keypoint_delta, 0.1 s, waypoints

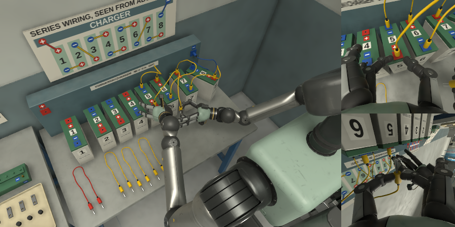R 68 974 702, -99 0 14, -14 1 -99, 9, tips 0 -15 129, 23 86 142, 0 11 130, -23 80 144. L -42 971 720, -26 54 80, 97 12 23, 21, tips 0 20 144, 23 -83 142, 0 -18 146, -23 -83 142. Base. Camera 1918, 2 82 57, 100 -2 0

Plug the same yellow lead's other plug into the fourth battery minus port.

R485500493498501491500500509t500508496i500500500m500486492r500500500 L528470469538511495527513506t500502501i500483490m500498500r500484489 B500500500
